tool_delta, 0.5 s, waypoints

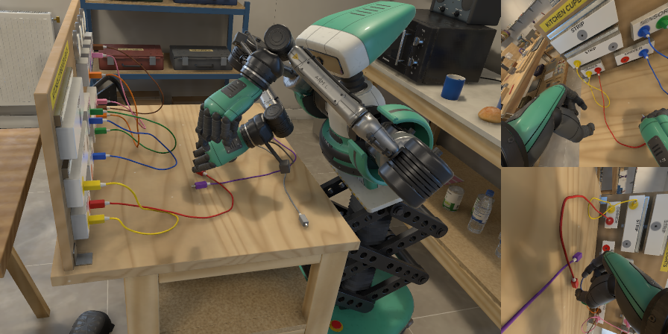R -69 540 930, -55 67 50, -67 1 -74, 14, tips 15 27 124, 15 68 125, 6 43 74, -10 40 66, -22 39 59. L -31 389 764, -4 100 7, 82 0 58, 18, tips 15 -24 124, 15 -70 125, 6 -43 74, -10 -41 66, -22 -39 60. Base. Camera 569, 4 50 87, 100 -9 0

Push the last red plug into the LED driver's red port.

R509500510500500499490t500507500i500492500m500500500r500500499l500500500 L501500500500500500499t500500500i500500500m500500500r500500500l500500500 B500500500
